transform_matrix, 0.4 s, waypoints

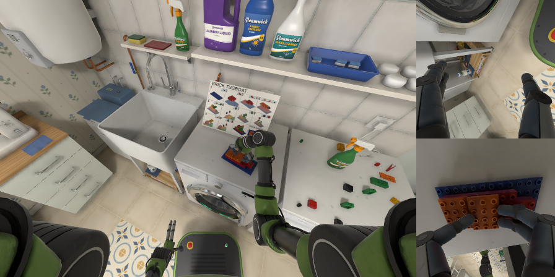R 536 -177 885, 1 1 -100, -59 -81 -2, 36, tips 0 -26 129, 12 26 131, -12 26 131. L 202 220 512, 72 0 -69, -69 0 -72, 126, tips 0 75 145, 12 -74 147, -12 -74 147. Base. Head 0 52. Camera 107 0 1595, 62 0 -78, 0 -100 0
right matrix: 0.807 -0.590 0.011 0.536 -0.590 -0.807 0.013 -0.177 0.001 -0.017 -1.000 0.885; gripper: 0.036; thumb: 0.000 -0.026 0.129; index: 0.012 0.026 0.131; middle: -0.012 0.026 0.131
left matrix: 0.000 -0.695 0.719 0.202 -1.000 0.002 0.001 0.220 -0.002 -0.719 -0.695 0.512; gripper: 0.126; thumb: 0.000 0.075 0.145; index: 0.012 -0.074 0.147; middle: -0.012 -0.074 0.147
base: 0.000 0.000 0.000
head: 0.001 0.899

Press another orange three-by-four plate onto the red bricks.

right matrix: 0.807 -0.590 0.012 0.535 -0.590 -0.807 0.004 -0.177 0.007 -0.010 -1.000 0.882; gripper: 0.021; thumb: 0.000 -0.024 0.128; index: 0.012 0.024 0.130; middle: -0.012 0.023 0.130
left matrix: -0.001 -0.696 0.718 0.202 -1.000 0.002 0.001 0.220 -0.002 -0.718 -0.696 0.512
base: 0.000 0.000 0.001
